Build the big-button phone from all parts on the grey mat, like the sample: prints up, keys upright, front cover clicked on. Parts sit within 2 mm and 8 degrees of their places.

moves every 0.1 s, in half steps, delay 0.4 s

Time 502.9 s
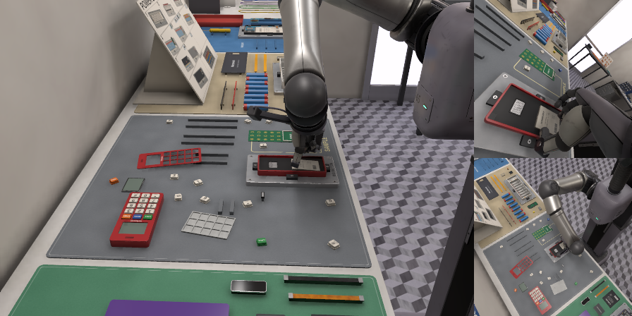C531 R527608437494600502552502585027t513512591i513567591m505537562r492534555e531529477

R493504498494582502500
R493506498494568502500t500499500
R497508500496556501500
R499508498498540501500
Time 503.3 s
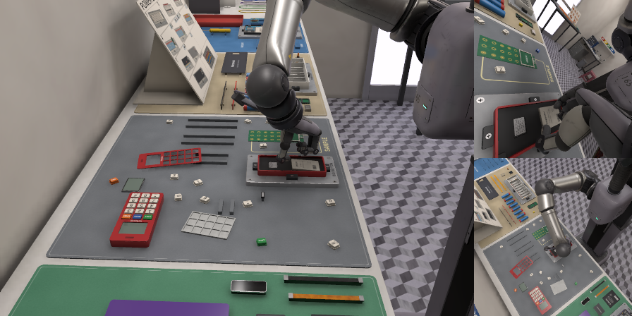C531 R525609437496600501590503544023t513515590i513564591m505537562r492534555e530531485

R502508499498528501500
R502508499
R502508499
hold
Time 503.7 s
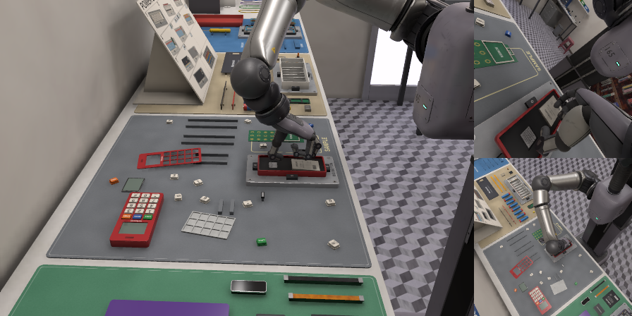C531 R523610437495600500600505505025t513513590i513565592m505537562r492534555e532532491

R500504497
R502504499
R502508499
R500510500
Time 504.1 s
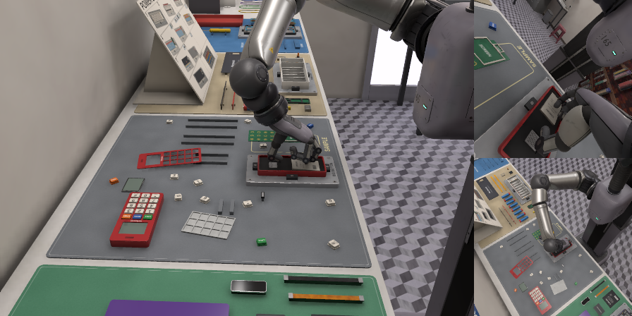C531 R523611437495600500600505496025t513513590i513566592m505537562r492534555e532533492

R500516500
R500520500i499501501
R500524500
R498522501
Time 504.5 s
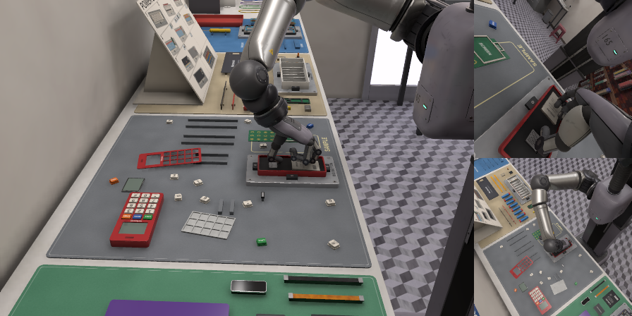C531 R524612437495600500600505496025t513513590i514565591m505537562r492534555e531533492

Rt501500500i499502503
Ri499503504
hold
Ri499503505
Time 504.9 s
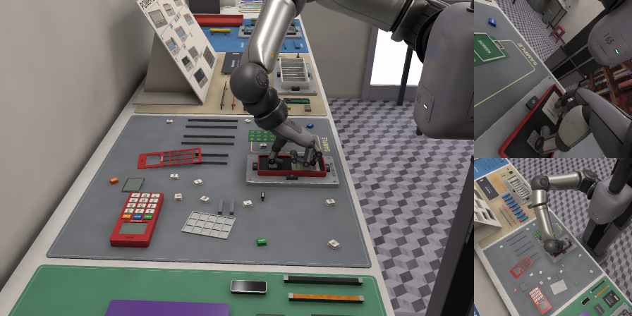C531 R524613436495600500600505496025t513513590i514564589m505537562r492534555e531534492

hold
Ri498504506
Rt500501500i499503504
R498516501t500502500i500499502m500500499
R498508501t500505499i500496501m500500497r500500498
R498500501t501508499i501493500
R497490502m500500497r500500497
R498472507t500497501i499504503m500500502r500500502
R502458516m500500503
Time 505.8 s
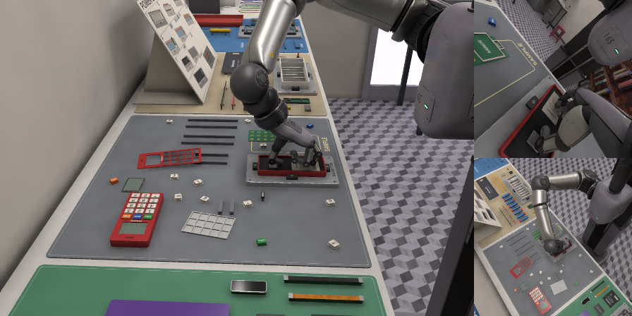C531 R524613436495600500600505496024t513514590i514564589m505537562r492534555e531534492

R506458549500500500500i499506502
R509468585500500497500
R510482622501500494500
R511492639501500494500
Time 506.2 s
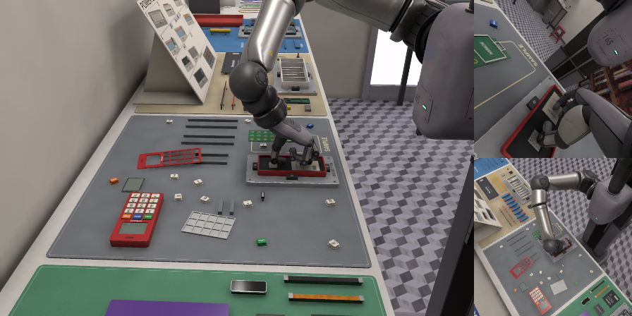C531 R523611437495600500600505496018t514518590i514561591m505537560r492534554e532532493

R513498641501500494500
R512502631
R513512610502500496500
R509522585502500496500
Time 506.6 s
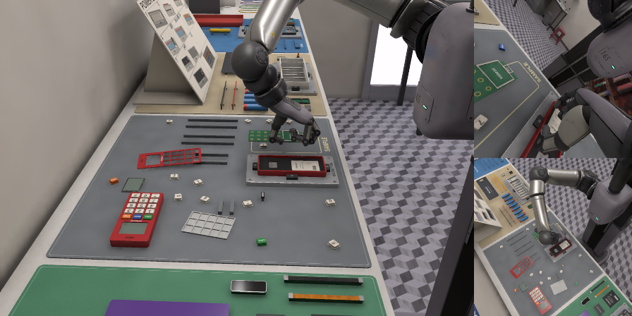C531 R524606452496600500600504496024t514514590i513565592m505537562r492534556e540529508

R506530552
R503532526
R501524507
hold
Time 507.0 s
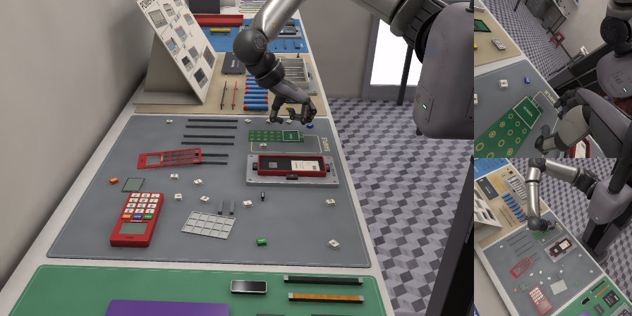C531 R526607474499600500600501496024t514514590i513565592m505537562r492534556e549531521

hold
R502500499
hold
hold
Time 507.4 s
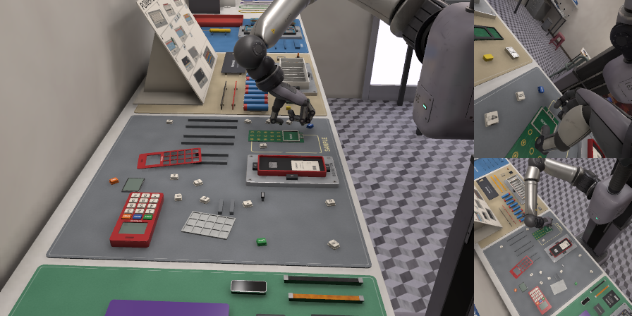C531 R527611479500600500600500496024t514514590i513565592m505537562r492534556e549533522

hold
R502512499500502500500
R501524502
R501530502
R501526502500502500500
R500516500
